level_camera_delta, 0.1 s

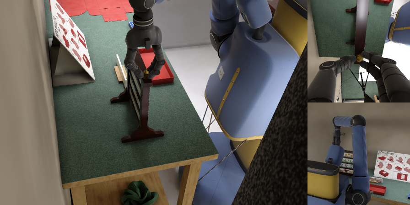R 14 677 902, 8 100 3, 96 -9 28, 11, tips 0 -19 177, 15 17 179, -15 13 178. Base. Camera 1010, 4 67 74, 100 -6 0

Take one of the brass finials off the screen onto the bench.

R500500500500500500498t500499500i500500500m500495500
